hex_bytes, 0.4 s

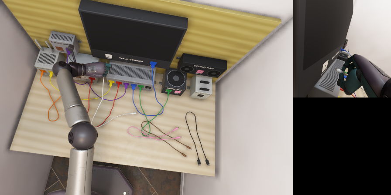R -112 943 480, 41 82 40, 91 -41 -11, 0, tips 19 37 106, 18 56 108, 7 45 62, -10 43 55, -22 42 50. Base. Camera 1158, 10 94 32, 99 -11 0

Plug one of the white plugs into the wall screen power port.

8357FC8187F37F881CFFF7FF7E781280380B811800800800800800800800800800800800800
